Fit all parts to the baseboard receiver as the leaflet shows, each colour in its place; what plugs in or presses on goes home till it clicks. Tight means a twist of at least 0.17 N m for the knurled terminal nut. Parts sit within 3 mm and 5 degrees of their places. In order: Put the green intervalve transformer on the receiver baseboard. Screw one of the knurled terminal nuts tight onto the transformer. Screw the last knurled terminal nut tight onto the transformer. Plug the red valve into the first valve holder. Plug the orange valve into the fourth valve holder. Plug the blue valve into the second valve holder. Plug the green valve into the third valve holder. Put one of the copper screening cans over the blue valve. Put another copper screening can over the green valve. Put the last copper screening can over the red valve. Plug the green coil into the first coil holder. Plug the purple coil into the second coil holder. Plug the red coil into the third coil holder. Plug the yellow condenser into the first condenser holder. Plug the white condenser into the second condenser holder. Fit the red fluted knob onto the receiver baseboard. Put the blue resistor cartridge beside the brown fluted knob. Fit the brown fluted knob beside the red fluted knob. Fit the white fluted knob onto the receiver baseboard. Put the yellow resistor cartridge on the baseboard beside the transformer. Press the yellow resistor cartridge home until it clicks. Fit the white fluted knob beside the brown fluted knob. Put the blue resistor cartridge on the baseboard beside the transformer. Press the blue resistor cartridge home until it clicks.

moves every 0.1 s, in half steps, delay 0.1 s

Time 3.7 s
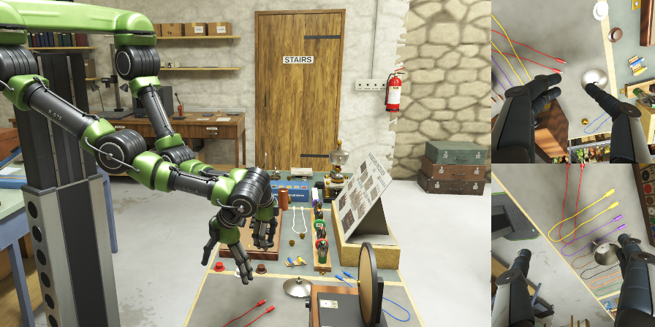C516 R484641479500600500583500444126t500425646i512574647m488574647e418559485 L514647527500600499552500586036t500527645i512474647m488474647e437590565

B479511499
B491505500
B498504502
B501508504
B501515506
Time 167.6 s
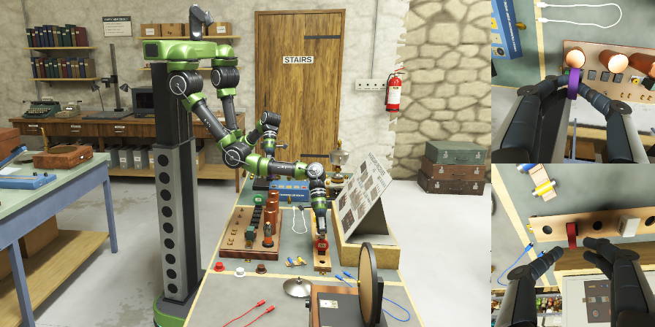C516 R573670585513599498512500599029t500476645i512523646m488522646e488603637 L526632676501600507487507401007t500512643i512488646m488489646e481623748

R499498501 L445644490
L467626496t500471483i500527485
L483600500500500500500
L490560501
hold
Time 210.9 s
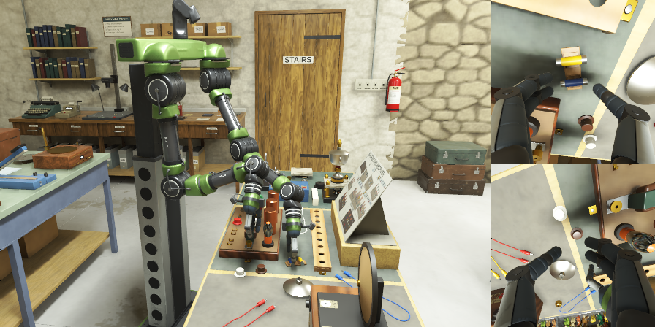C516 R504656563501600501530499595035t500474645i512525646m488525647e429624603 L543687575500600500499500400060t500539645i512462647m488463646e496603659

R471480455500516500500 L500522500t500497500i500503500m500503500
R450470425500528500500 L500530500t500496500
R439464411500534500500 L500530500t500497500i500503500
R436466417500534500500 L499522501t500490500i500510500m500510500
R443470432499528501500 Lt500488500i500512500m500512500
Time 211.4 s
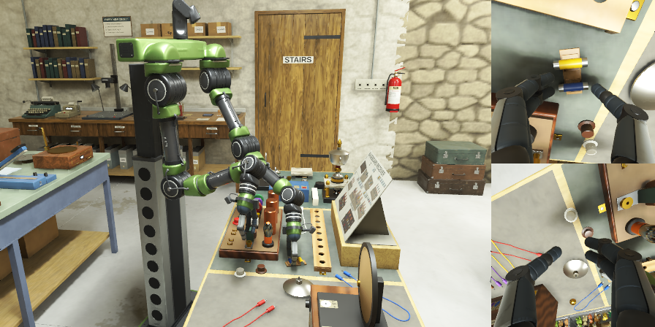C516 R498653553502600501542498591035t500474645i512525646m488525647e430624602 L543691574500600500499500400054t500536645i512464647m488465646e498600657

R462480459499518501500 L497504503t500488500i500512500m500512500
Lt500499499i500501499m500501499
Lt500495498i500501499m500506498
Lt500490496i500503498m500510497
Lt500489497
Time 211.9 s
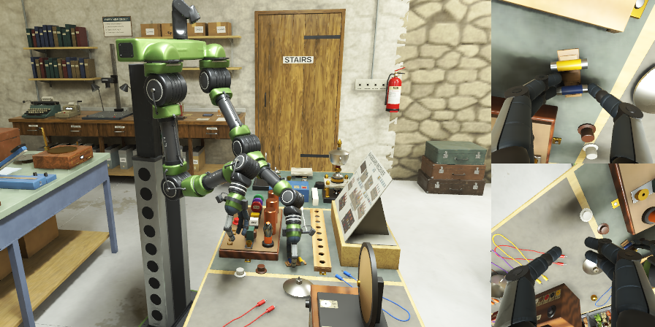C516 R491649543502600501553498585035t500474645i512525646m488525647e431624600 L543692574500600500499500400041t500530646i512475646m488469647e498599656

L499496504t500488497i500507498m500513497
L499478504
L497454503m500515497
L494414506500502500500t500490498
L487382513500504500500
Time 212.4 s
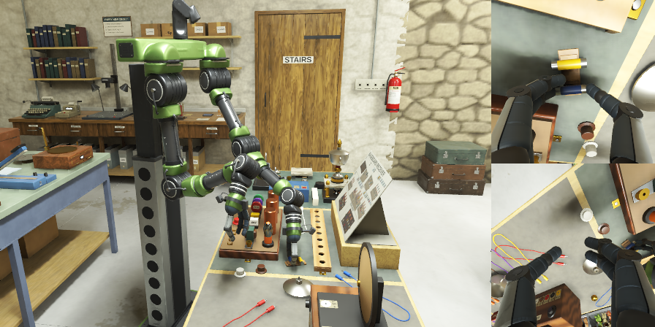C516 R491649543501600501553499585035t500474645i512525646m488525647e431624600 L543691574500600500499500400035t500527644i512481644m488468646e497601658

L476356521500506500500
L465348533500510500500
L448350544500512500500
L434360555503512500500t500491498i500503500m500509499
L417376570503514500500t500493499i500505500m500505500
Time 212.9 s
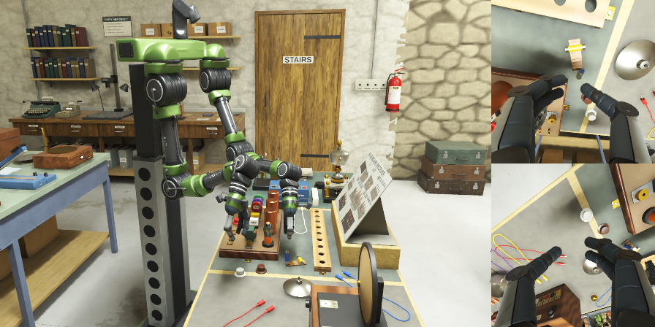C516 R491649543501600501553499585035t500474645i512525646m488525647e431624600 L539663578500600499494499400020t500519643i512482644m488481644e490610667

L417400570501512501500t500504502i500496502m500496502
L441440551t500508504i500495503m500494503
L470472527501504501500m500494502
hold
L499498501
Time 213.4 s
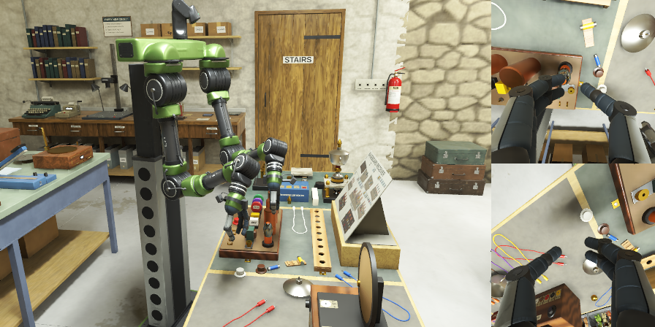C516 R491649544501600501553499585035t500474645i512525646m488525647e431624600 L525645589501600499488499401025t500521645i512479646m488479646e482616676

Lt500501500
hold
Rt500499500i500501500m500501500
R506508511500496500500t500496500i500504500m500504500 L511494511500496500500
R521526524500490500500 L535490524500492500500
